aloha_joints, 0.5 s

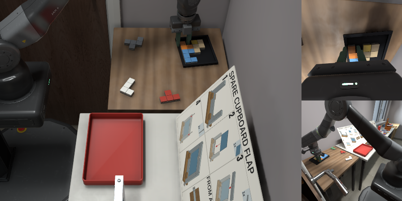R joints -25 63 53 0 64 108, 689 225 27, 0 0 -100, 99 13 0, 29. Torso joints 412. Base. Camera 503 -879 1033, 4 63 -78, 100 -3 2
[-0.442, 1.099, 0.920, -0.004, 1.123, 1.886, 0.27, 0.412, 0.000, 0.000, 0.000]

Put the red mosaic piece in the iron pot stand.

[-0.431, 1.059, 0.939, -0.004, 1.142, 1.876, 0.27, 0.412, 0.000, 0.000, 0.000]
